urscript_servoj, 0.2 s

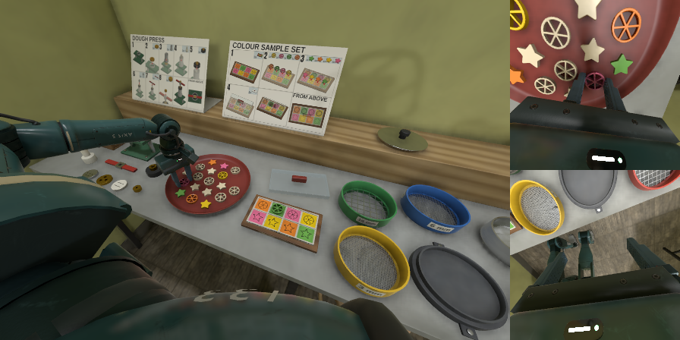R joints -15 123 28 131 -60 77 -130, 316 -271 221, 0 0 -100, 0 -100 0, 110. L joints 78 85 -94 98 -94 74 -91, 379 487 19, -1 1 -100, -96 27 1, 34. Torso joints 369. Base. Head 30 42. Camera 102 41 483, 65 37 -67, 49 -87 0
servoj([-0.2685, 2.1381, 0.4929, 2.2878, -1.0436, 1.3411, -2.2692]) # right
rq_move(0) # right
servoj([1.3579, 1.4791, -1.6485, 1.7138, -1.6381, 1.2986, -1.5941]) # left
rq_move(175) # left
set_torso([0.369])
set_base([0.000, 0.000, 0.0000])
set_head([0.5176, 0.7333])

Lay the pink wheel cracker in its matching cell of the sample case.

servoj([-0.2672, 2.1367, 0.4920, 2.2886, -1.0441, 1.3418, -2.2693]) # right
servoj([1.3810, 1.4917, -1.6219, 1.7340, -1.6308, 1.3476, -1.5897]) # left
rq_move(182) # left
set_head([0.5161, 0.7332])
